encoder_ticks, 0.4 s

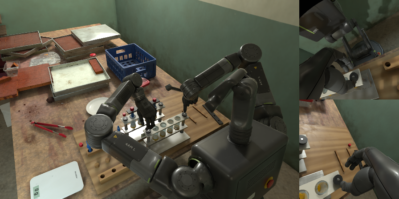R joints 140 23 -112 120 93 -98 139, 441 -120 211, 1 -1 -100, 64 -77 1, 36, tips 15 21 125, 23 71 125, 6 72 125, -10 40 66, -21 39 60. L joints 115 30 -94 85 135 -108 -109, 444 135 206, 0 0 -100, 99 17 0, 21, tips 15 -31 123, 23 -67 125, 6 -67 124, -10 -40 66, -21 -39 59. Torso joints 151. Base. Camera -122 467 886, 66 -42 -62, -53 -85 1
3642,2306,778,3418,3110,932,3629,36,15,21,125,23,71,125,6,72,125,-10,40,66,-21,39,60,3354,2394,983,3016,3587,818,807,21,15,-31,123,23,-67,125,6,-67,124,-10,-40,66,-21,-39,59,151,0,0,2048

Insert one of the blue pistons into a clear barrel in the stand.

3683,2427,778,3499,2995,985,3420,35,14,21,125,23,72,125,7,73,125,-10,40,67,-21,39,59,3366,2483,959,2963,3600,844,860,24,15,-27,125,23,-66,125,6,-67,125,-10,-40,66,-21,-39,59,151,0,0,2048
